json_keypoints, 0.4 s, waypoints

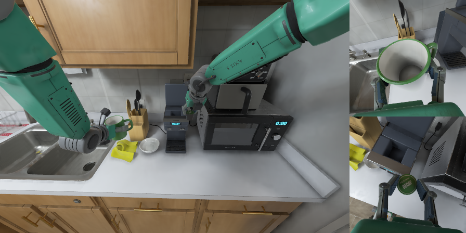R 652 -76 332, 54 10 -84, 19 -98 0, 41. L 595 279 274, 90 0 -44, 0 -100 0, 78. Base. Head 0 30. Camera 135 0 604, 86 0 -50, 0 -100 0
{"right": {"points": [587.4, -88.0, 432.2, 646.1, -45.7, 331.6, 657.6, -105.9, 331.7]}, "left": {"points": [487.5, 278.7, 327.1, 595.3, 229.8, 274.3, 595.1, 327.8, 274.1]}, "base": [0.0, 0.0, 0.000], "head": [0.000, 0.524]}

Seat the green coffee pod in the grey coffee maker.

{"right": {"points": [652.8, -37.0, 437.6, 713.4, 0.5, 337.7, 722.9, -50.2, 337.7]}, "left": {"points": [487.6, 279.5, 327.4, 595.4, 235.3, 274.7, 595.3, 323.6, 274.4]}, "head": [0.002, 0.522]}
